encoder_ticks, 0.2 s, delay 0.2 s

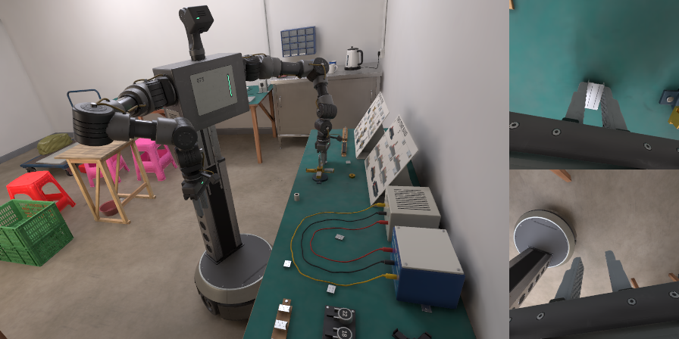R joints 97 51 -116 124 -71 -7 -54, 415 -332 217, 0 0 -100, 56 -83 0, 33. L joints 68 69 -123 101 -37 -17 -42, 322 498 18, 1 0 -100, 36 -93 1, 21. Torso joints 876. Base. Camera 1200 -705 780, -69 55 -46, 67 73 -13
3155,2627,734,3457,1244,1969,1437,33,2821,2830,649,3199,1623,1858,1567,21,876,0,0,2048

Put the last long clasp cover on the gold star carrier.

3155,2628,734,3457,1244,1969,1437,33,2928,2906,692,3320,1461,1853,1632,0,876,0,0,2048
